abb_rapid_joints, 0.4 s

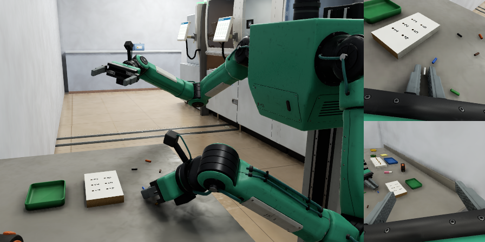R joints 20 57 -8 115 109 -40 128, 599 -277 234, 59 80 -11, 80 -55 24, 110. L joints 9 17 -2 117 60 -77 143, 564 161 15, 48 -72 -50, -83 -55 1, 13. Torso joints 597. Camera 706 833 350, -30 -92 -24, -95 31 0
T_ROB_R: MoveAbsJ [20.5,57.0,-8.1,114.7,108.6,-40.2,127.9], vmax, fine, tool0;
T_ROB_R: g_MoveTo 110.0;
T_ROB_L: MoveAbsJ [8.7,16.9,-1.8,116.8,60.1,-76.7,142.7], vmax, fine, tool0;
T_ROB_L: g_MoveTo 13.4;
Set_torso [596.8];

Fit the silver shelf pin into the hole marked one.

T_ROB_L: MoveAbsJ [9.2,17.1,-2.0,116.9,60.2,-77.1,142.6], vmax, fine, tool0;
T_ROB_L: g_MoveTo 0.4;
